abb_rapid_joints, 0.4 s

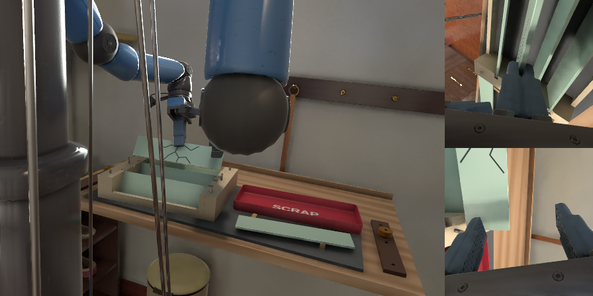R joints -13 -25 116 1 -34 89, 453 -126 184, 82 20 -54, 53 13 84, 81. L joints -19 34 51 23 -109 -67, 485 -13 150, -50 -22 -84, 86 -4 -51, 4. Torso joints 817. Base. Camera -401 -285 390, 95 16 -26, 19 -98 9
T_ROB_R: MoveAbsJ [-13.3,-25.5,116.3,0.7,-33.7,89.1], vmax, fine, tool0;
T_ROB_R: g_MoveTo 80.7;
T_ROB_L: MoveAbsJ [-19.2,34.0,51.0,23.2,-109.1,-66.7], vmax, fine, tool0;
T_ROB_L: g_MoveTo 4.1;
Set_torso [817.5];
Set_base [0.0,0.0,0.0];

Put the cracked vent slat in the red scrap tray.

T_ROB_R: MoveAbsJ [-13.2,-25.4,116.3,0.7,-33.7,89.1], vmax, fine, tool0;
T_ROB_L: MoveAbsJ [-21.1,38.0,48.3,30.3,-104.3,-50.2], vmax, fine, tool0;
T_ROB_L: g_MoveTo 0.0;
